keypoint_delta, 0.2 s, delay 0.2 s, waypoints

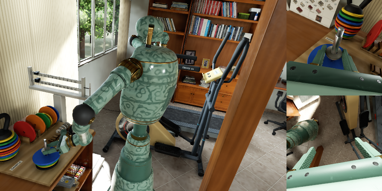R 214 388 1714, 0 100 0, 37 0 93, 110. L -439 740 795, -92 35 -18, -19 2 98, 43. Base. Camera 853, 5 41 91, 99 -12 0

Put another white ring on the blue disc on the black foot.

R500500500500500501500500501 L500522500498501509503502490 B500500500
